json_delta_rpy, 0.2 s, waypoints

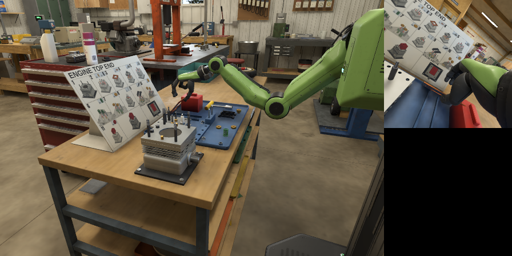R 711 -145 923, 34 1 -94, 94 2 34, 36, tips 15 21 124, 24 72 125, 6 72 125, -10 40 66. Base. Camera 246 783 1240, 37 -83 -42, -92 -40 -1

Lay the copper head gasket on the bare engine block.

{"arm": {"position": {"x": 9.0, "y": 0.8, "z": 7.9}, "rotation": {"roll": -0.1, "pitch": -0.1, "yaw": -0.1}, "thumb": {"thumb_x": -0.4, "thumb_y": 1.0, "thumb_z": 0.4}, "index": {"index_x": 0.0, "index_y": 0.1, "index_z": 0.0}, "ring": {"ring_x": 0.0, "ring_y": 0.0, "ring_z": 0.1}}, "base": {"forward": 0.1, "left": 0.0, "turn_left": 0.0}}
